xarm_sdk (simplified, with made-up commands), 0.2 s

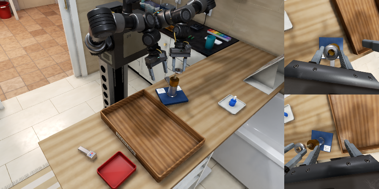R 452 -125 1075, 30 9 -95, -11 -98 -13, 80. L 479 16 1059, 31 -26 -92, -65 -76 0, 49. Base. Camera 999 -842 1728, -51 54 -67, 70 71 5
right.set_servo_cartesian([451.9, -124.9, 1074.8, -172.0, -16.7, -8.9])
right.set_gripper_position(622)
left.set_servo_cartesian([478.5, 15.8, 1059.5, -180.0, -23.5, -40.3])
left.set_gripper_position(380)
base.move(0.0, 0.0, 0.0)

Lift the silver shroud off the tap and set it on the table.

right.set_servo_cartesian([456.9, -100.9, 1073.9, -168.0, -9.6, -34.9])
left.set_servo_cartesian([487.7, 57.7, 1045.4, -179.8, -22.8, -32.8])
left.set_gripper_position(302)
base.move(0.1, 0.0, 0.0)
